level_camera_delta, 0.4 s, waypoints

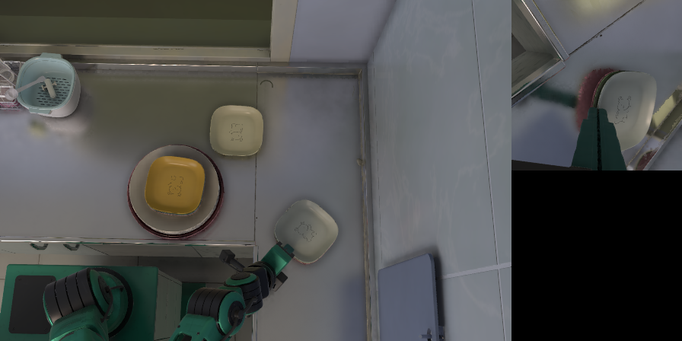R 81 1324 147, 37 84 40, 57 -55 61, 1. Camera 2217, 0 97 26, 100 0 0

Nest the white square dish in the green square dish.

R500502499500500500514
